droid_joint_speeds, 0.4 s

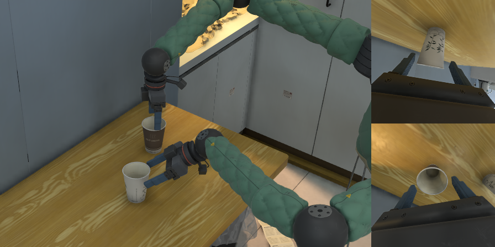R joints 105 52 -109 101 -83 81 -133, 799 -313 879, 0 0 -100, 0 100 0, 89. L joints 89 27 -101 107 29 -64 85, 857 -70 849, 79 -21 -58, 25 97 0, 86. Torso joints 541. Camera 1120 1301 1985, -21 -80 -56, -97 22 5

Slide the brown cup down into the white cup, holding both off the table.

[-0.05, 0.00, -0.01, 0.01, -0.06, -0.05, 0.02, 0.23, -0.17, -0.06, -0.02, -0.17, -0.60, 0.10, 0.22, 0.27, -0.003]
